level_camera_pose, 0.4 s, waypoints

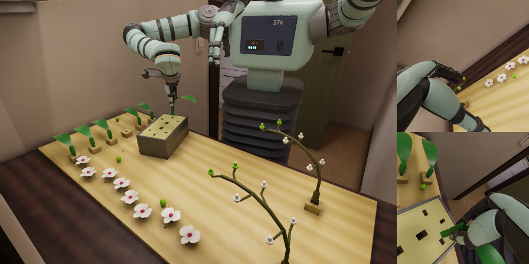R -106 310 773, 0 99 -11, 4 11 99, 1, tips 13 30 104, 14 50 105, 6 37 53. L 50 97 526, 0 100 0, 41 0 91, 81, tips 13 10 103, 18 -89 104, 3 -89 105. Base. Camera 474, -1 49 87, 100 3 0
R474577443500599489504511599001t500500500i500500500m500500500 L513524381500600500541500591081t500500500i500500500m500500500 B500500500

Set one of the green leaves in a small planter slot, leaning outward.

R477579443503600499481502598000t501509497i501490497
